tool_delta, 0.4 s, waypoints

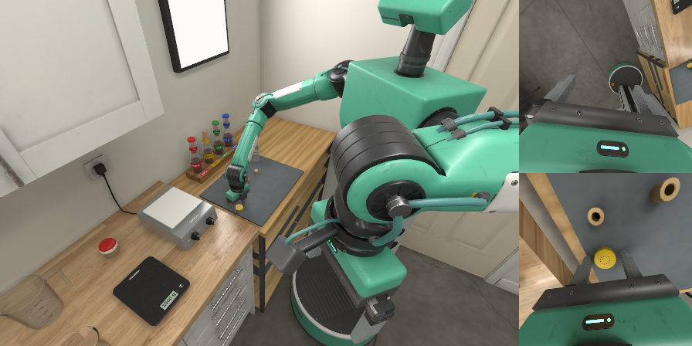R -107 908 848, 0 100 0, 64 0 77, 56. L 101 343 171, 0 100 0, -30 0 95, 110. Base. Camera 932, -1 64 77, 100 1 0

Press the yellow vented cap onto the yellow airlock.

R499500500500500499460 L500500500500500500500 B500500500
